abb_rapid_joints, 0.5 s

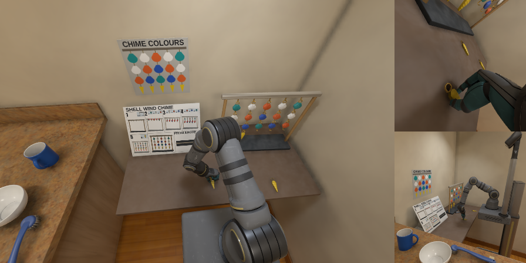R joints -11 55 12 110 124 -54 -28, 364 27 17, -19 -2 -98, 7 -100 0, 7, tips 13 25 105, 13 53 106, 5 37 59. Torso joints 590. Base. Head -7 49. Camera 18 150 819, 66 -8 -75, -12 -99 0
MoveAbsJ [-11.1,55.5,12.0,110.4,123.7,-54.4,-27.9], vmax, fine, tool0;
g_MoveTo 7.1;
Set_thumb [12.8,25.2,104.5];
Set_index [13.2,52.9,105.9];
Set_middle [5.1,36.8,58.6];
Set_torso [589.7];
Set_base [0.0,0.0,0.0];
Set_head [-6.7,48.6];

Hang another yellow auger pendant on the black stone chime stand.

MoveAbsJ [-6.3,35.8,4.4,125.0,110.2,-44.9,-19.3], vmax, fine, tool0;
g_MoveTo 0.0;
Set_thumb [13.5,31.5,103.0];
Set_index [14.3,44.6,103.6];
Set_middle [5.1,36.8,58.3];
Set_base [0.0,0.2,0.0];
